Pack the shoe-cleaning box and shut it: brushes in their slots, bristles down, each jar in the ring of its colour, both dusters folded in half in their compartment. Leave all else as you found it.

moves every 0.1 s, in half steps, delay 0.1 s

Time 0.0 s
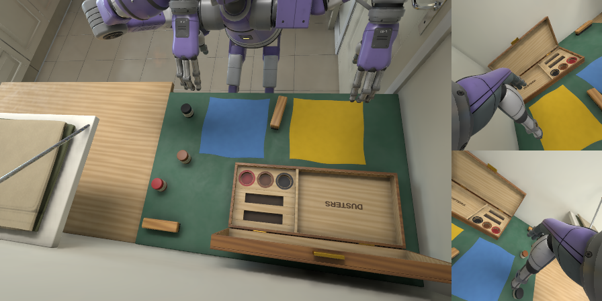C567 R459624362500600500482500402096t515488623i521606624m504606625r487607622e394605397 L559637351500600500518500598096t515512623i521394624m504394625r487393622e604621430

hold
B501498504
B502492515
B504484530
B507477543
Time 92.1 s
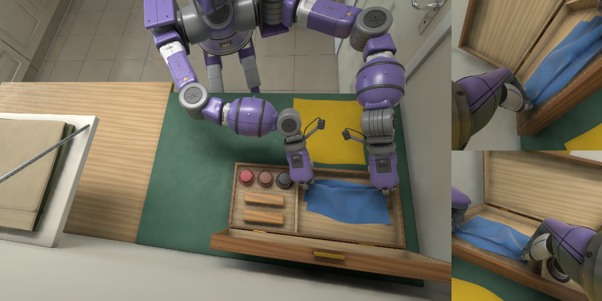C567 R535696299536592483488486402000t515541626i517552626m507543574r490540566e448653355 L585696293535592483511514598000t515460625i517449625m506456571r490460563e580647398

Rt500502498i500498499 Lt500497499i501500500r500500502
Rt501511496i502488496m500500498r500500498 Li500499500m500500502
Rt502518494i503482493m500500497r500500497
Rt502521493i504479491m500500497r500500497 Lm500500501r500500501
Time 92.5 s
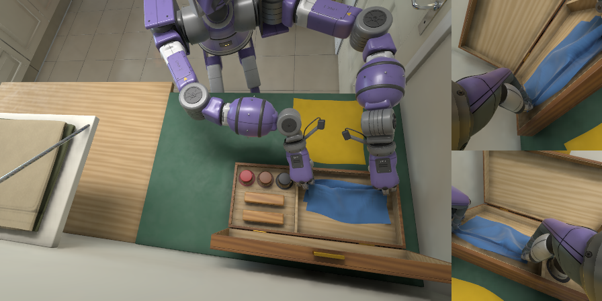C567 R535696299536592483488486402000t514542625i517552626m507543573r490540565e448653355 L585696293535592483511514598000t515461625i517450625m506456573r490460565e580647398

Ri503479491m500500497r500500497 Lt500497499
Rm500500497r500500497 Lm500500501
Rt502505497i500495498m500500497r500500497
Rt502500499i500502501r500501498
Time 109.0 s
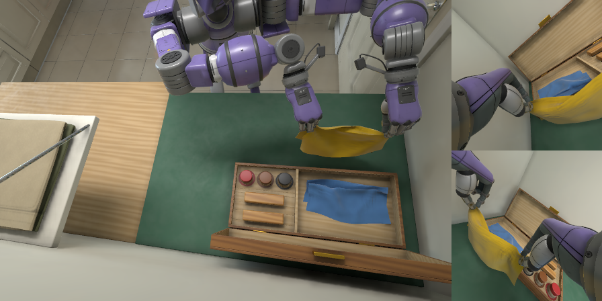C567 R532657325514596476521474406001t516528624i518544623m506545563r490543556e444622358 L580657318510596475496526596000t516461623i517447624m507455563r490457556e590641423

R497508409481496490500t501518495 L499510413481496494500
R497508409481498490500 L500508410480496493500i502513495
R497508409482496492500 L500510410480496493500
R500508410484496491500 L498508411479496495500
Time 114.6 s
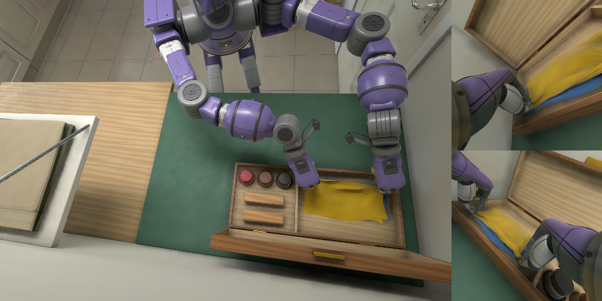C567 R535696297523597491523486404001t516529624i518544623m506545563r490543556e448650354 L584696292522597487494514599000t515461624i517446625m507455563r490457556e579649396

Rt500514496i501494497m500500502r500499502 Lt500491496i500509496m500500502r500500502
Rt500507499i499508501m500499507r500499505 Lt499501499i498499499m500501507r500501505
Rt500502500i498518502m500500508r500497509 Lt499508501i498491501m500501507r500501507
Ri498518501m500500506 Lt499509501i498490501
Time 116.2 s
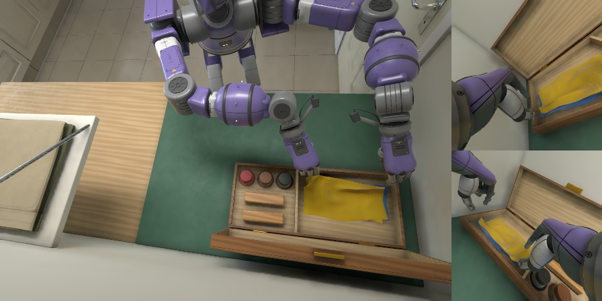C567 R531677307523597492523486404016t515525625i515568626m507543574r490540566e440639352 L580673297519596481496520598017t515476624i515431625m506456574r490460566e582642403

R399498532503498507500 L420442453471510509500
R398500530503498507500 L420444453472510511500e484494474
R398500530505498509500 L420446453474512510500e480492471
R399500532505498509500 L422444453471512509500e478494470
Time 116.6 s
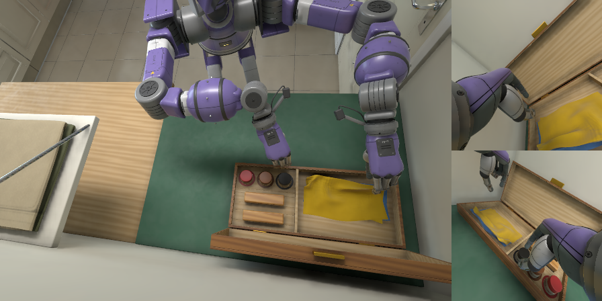C567 R511675314518598493525488404016t515524625i515568626m507543574r490540566e420637349 L564660287512592462502539592017t515476624i515431625m506456574r490460566e579640398

R401496531504498509500 L423442455471512509500e475494467
R399498532504498509500 L421444455472512511500
R400504530505498509500 L423452455474510510500
R400502530505498507500 L423450450474510510500
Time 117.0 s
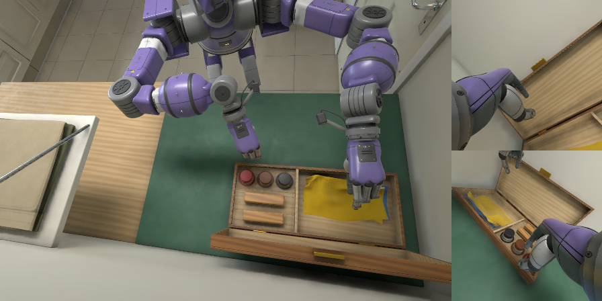C567 R489674320513599495527492404017t515524625i515569626m507543574r490540566e400635352 L547647276502582443506557582017t515476624i515431625m506456574r490459566e574639391

R398500530505496507500 L433454442475510507500
R399498532503496507500 L445462435481508505500
R401498531504498509500 L465476430489504504500
R401498531504498509500 L479486427
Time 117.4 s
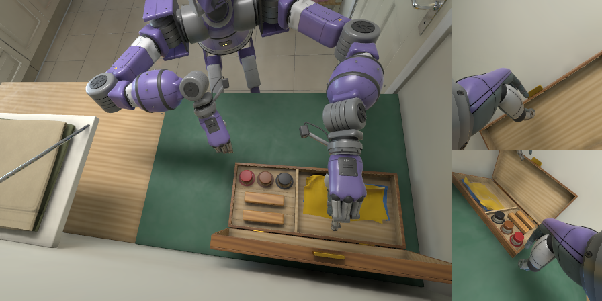C567 R467674327508600497530495405017t515524625i515569626m507543574r490540566e380636359 L532637263493571430508570571017t515476624i515431625m506456574r490459566e564640381

R400498530505498507500 L489502431
R406498529505498507500 L492516445
R422500525503498507500 L498530467
R444500517 L501534487e491510493
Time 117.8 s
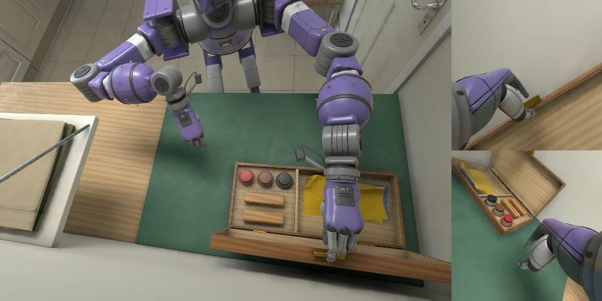C567 R446674333503600499531499405017t515524625i515569626m507543574r490540566e363637372 L528637249491570429508571570017t515476624i515431625m506456574r490459566e548638371

R469500510e480502527 L505522496e503504503
hold
R500498500501500502500
L502504499500500500500
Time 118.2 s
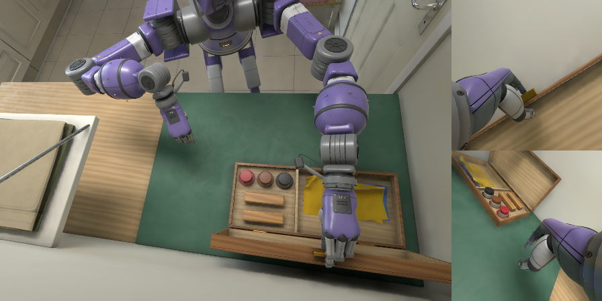C567 R438674335501600500532499405017t515524625i515569626m507543574r490540566e357638379 L529641247492570429508572569017t515476624i515431625m506456574r490459566e547639370

hold
L501500504t500499500i500501500
L502496516504500499500t500495499i500504499r500500499
L504492533508500499500t500498500i499501500r500501500
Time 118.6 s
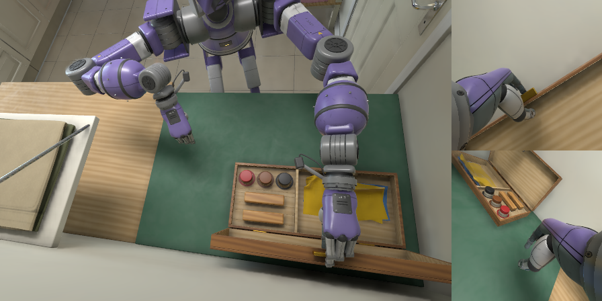C567 R438674336500600500532500405017t515524625i515569626m507543574r490540566e358638378 L529642247492570429508572569017t515476624i515431625m506456574r490459566e547639370

L506488545513500499500t500498500i500502500
L507486553516500498500t501494499i501507499m500500498r500500498
L508488559518500497500t501489497i502513497m500500497r500500497
L507494564520502497500i501511497m500500497r500500497
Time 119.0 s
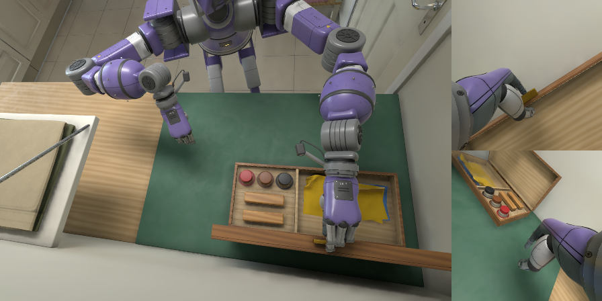C567 R438674335500600500532500405017t515524625i515569626m507543574r490540566e358638378 L530640256493575435508566575013t515472624i515432625m506456574r490460566e556637375

L507500564520502497500t500492498i501509497m500500497r500500497e543480533
L508502561518500497500t501492498i501509497m500500497r500500497e537482535
L508506561515500499500t501490497i501510497m500500497r500500497e536486531
L507508557511500500500m500500497r500500497
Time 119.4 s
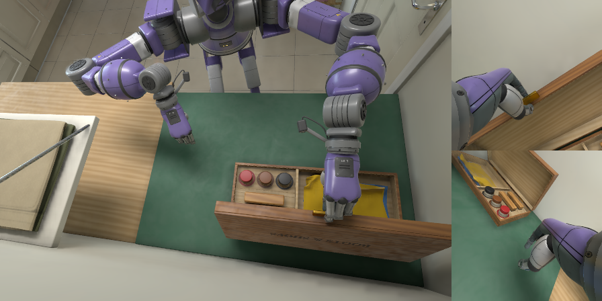C567 R438674335500600500532500405017t515524625i515569626m507543574r490540566e358638378 L532640269494584446510555583002t516465622i516440623m506456570r490460562e565633383

L507514551502500499500t500496499i501505499m500500497r500499497
L508514548492500501500t500498500i500502500r500500498
L508520548482500503500t500499500i500501500m500500501r500500501
L508526548476502505500i500500499m500500502
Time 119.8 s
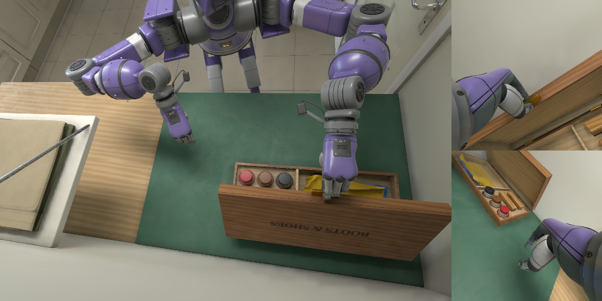C567 R438674335500600500532500405017t515524625i515569626m507543574r490540566e358638378 L533643281495584447510554584000t516463622i517443623m506456566r490459558e573635391

R500500500 L507530547476502505500t500500499i500500499
L506534545475500503500t500498499i500501499r500500501
L506534543475500503500t500499499i500501500
L505536541474500504500t500502500i500497500
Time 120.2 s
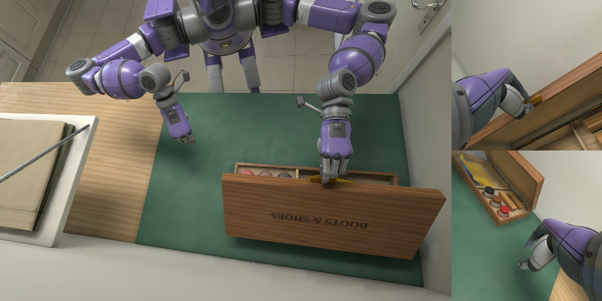C567 R438674335500600500532500405017t515524625i515569626m507543574r490540566e358638378 L534649291493573432508568572000t516464622i516443623m506456568r490460560e582645402

L504540539475500503500t500511501i500488501m500500502r500500502
L505540535480502503500t499509502i499492502r500500503
L504542533488502502500t499514502i499490502m500500502r500500503
L504542526494500500500t499510501m500500502r500500503e509520529
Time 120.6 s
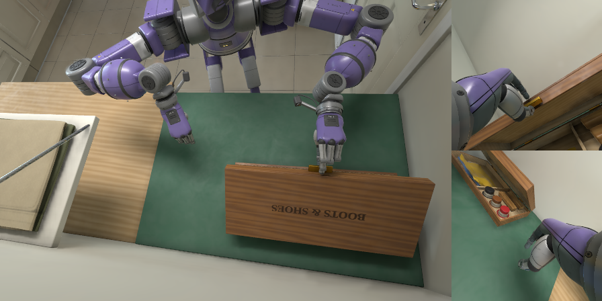C567 R438674335500600500532500405017t515524625i515569626m507543574r490540566e358638378 L535656299491560420507580559012t516473623i516434624m506456569r490460562e586656411

L502546523t500515500i499490501m500500502e507514523
L503548518502500499500t500506500i499497500m500500502r500500502
L503546514506500500500t501508499i500493500m500500503
L502544512t500503500i500496500r500500501
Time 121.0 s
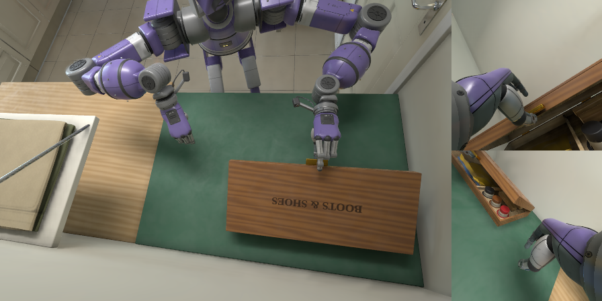C567 R438674335500600500532500405017t515524625i515569626m507543574r490540566e358638378 L535666304491558419507581558033t515489624i515425625m506456572r490460565e588660417

L502544510504500499500t500507499i500490500
L501542508504500499500t500503500i500494500
L500538504t500505500i500492500
L499534503502500499500
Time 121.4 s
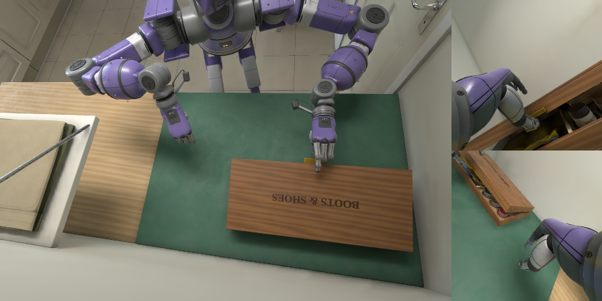C567 R438674335500600500532500405017t515524625i515569626m507543574r490540566e358638378 L536676306491561421507579560045t515497623i515417625m506456574r490460566e588663419

L501530502t500501500
L501528502t500498500
L501522502t500496501
L501518502t500495501
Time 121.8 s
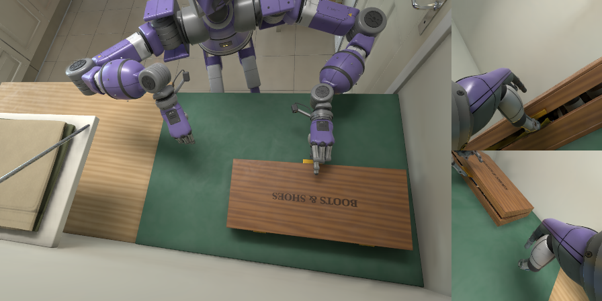C567 R438674335500600500532500405017t515524625i515569626m507543574r490540566e358638378 L536682307491561422507579561051t515500624i515413625m506456574r490460566e587666420

L500514500t500494501
L500512500t500492500
L500510500t500492500
L499508498t500492500
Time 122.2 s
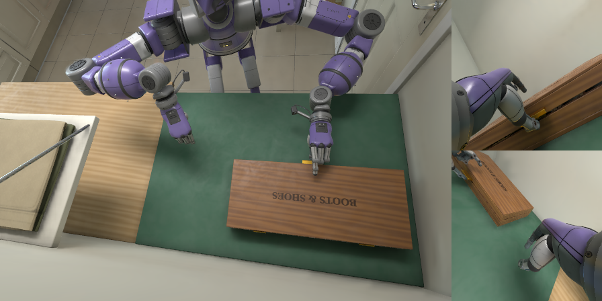C567 R438674335500600500532500405017t515524625i515569626m507543574r490540566e358638378 L536686307491561422507579561049t515499624i515413625m506456574r490460566e587668420

L499506498t500493500
Lt500493501
L500504500
L500504500e501492497
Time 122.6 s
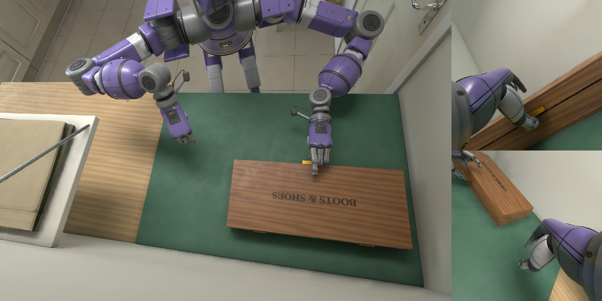C567 R438674335500600500532500405017t515524625i515569626m507543574r490540566e358638378 L536687307491561422508579561045t515494624i515413625m506456574r490460566e587669420

L499504498e501494497
L501504497
L500506500
L500506500t500496500
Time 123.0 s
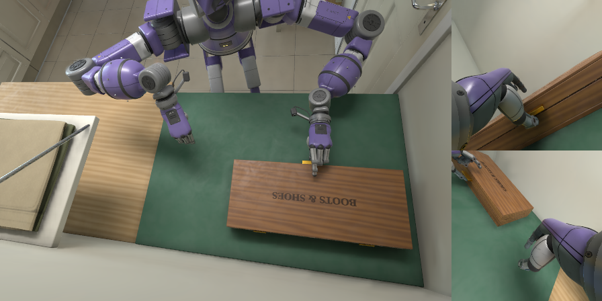C567 R438674335500600500532500405017t515524625i515569626m507543574r490540566e358638378 L536688307491561422507579561043t515493625i515413625m506456574r490460566e587668420

L499508498
L499508498t500498499
L500506500t500501499
Lt500504500
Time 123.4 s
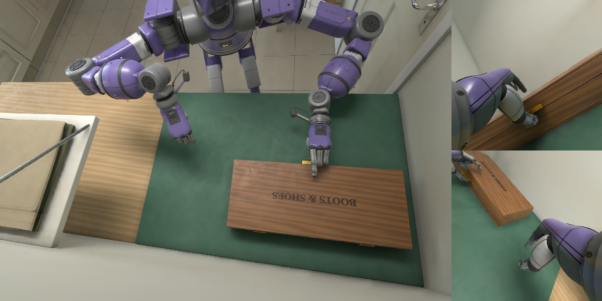C567 R438674335500600500532500405017t515524625i515569626m507543574r490540566e358638378 L536690307491561421507579561040t515489625i515413625m506456574r490460566e586669420

hold
hold
L503500520t500501500
L505494541
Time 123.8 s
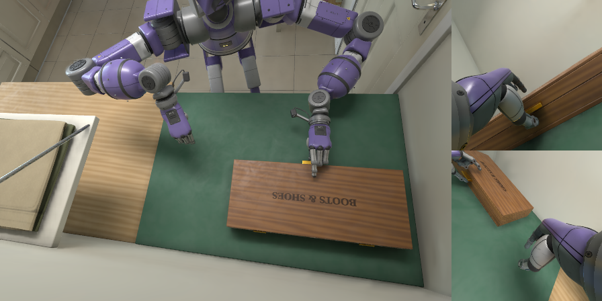C567 R438674335500600500532500405017t515524625i515569626m507543574r490540566e358638378 L536690308491561422507579561044t515493625i515413625m506456574r490460566e586669420

L507472553
L507448553
L508430550
L506426545
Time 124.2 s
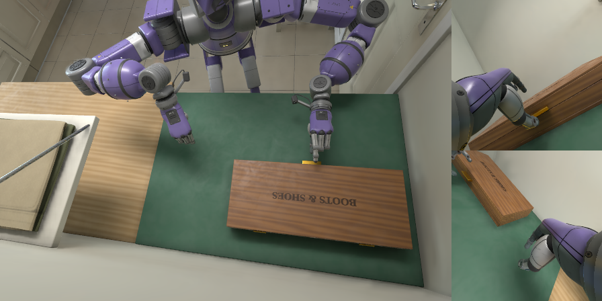C567 R438674335500600500532500405017t515524625i515569626m507543574r490540566e358638378 L537683319491561422507579561044t515493624i515413625m506456574r490460566e590664428

L503436537
L502454527
L503474514
hold
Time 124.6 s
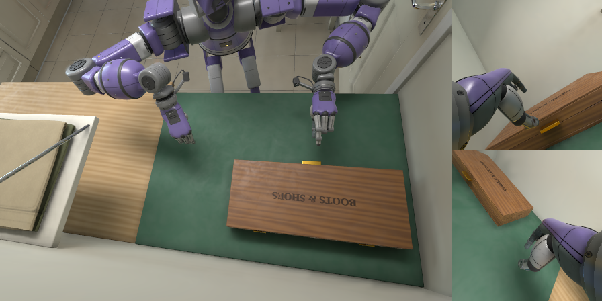C567 R438674335500600500532500405017t515524625i515569626m507543574r490540566e358638378 L538670326491561421507579561044t515493624i515413625m506456574r490460566e592655436

hold
hold
hold
hold
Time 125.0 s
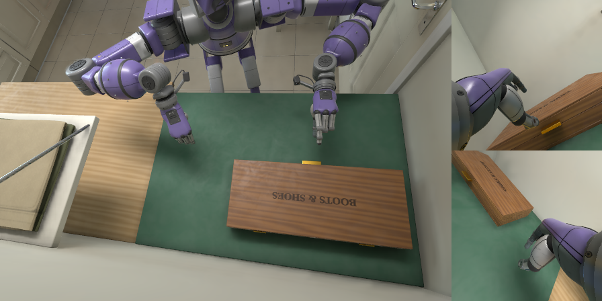C567 R438674335500600500532500405017t515524625i515569626m507543574r490540566e358638378 L538670326491561422507579561044t515493624i515413625m506456574r490460566e592654437

hold
hold
hold
hold
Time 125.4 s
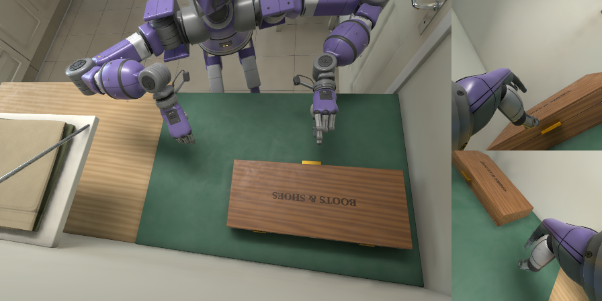C567 R438674335500600500532500405017t515524625i515569626m507543574r490540566e358638378 L538670326491561422507579561044t515493624i515413625m506456574r490460566e592655437

done
